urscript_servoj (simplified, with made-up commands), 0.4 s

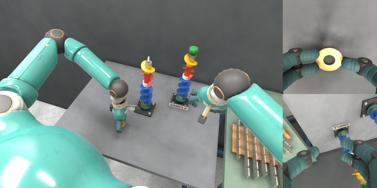R joints 131 97 -75 127 99 -74 -30, 486 -220 280, 46 20 -87, -10 98 17, 33, tips 0 -25 145, 12 25 147, -12 24 146. L joints 120 54 -96 122 88 -71 124, 402 79 25, 0 1 -100, -87 -50 -1, 30, tips 0 25 130, 12 -22 131, -12 -23 131. Torso joints 361. Base. Camera 16 -261 763, 59 36 -72, 55 -84 3
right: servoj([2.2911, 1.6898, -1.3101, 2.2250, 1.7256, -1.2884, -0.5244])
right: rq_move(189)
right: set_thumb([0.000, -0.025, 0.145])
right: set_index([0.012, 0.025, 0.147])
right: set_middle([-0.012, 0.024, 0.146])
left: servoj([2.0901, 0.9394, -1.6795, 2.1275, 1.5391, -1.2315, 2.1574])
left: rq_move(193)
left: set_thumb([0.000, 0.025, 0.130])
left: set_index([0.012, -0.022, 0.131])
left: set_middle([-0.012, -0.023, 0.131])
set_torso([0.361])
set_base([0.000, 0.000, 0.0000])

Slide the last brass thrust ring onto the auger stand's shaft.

right: servoj([2.2880, 1.6898, -1.3121, 2.2266, 1.7232, -1.2853, -0.5235])
right: set_middle([-0.012, 0.023, 0.147])
left: servoj([2.2071, 1.0135, -1.6164, 2.1196, 1.7125, -1.3076, 2.0684])
left: rq_move(224)
left: set_thumb([0.000, 0.018, 0.126])
left: set_index([0.012, -0.017, 0.128])
left: set_middle([-0.012, -0.017, 0.128])
set_torso([0.362])
